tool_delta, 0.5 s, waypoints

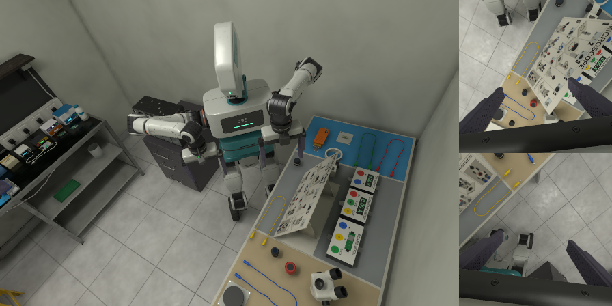R -242 851 639, 0 100 0, -99 0 -16, 128. L 63 769 616, -1 100 0, 99 1 16, 128. Base. Camera 1229, -13 74 65, 98 18 0

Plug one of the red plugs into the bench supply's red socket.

L498487541542528485500 B500500500
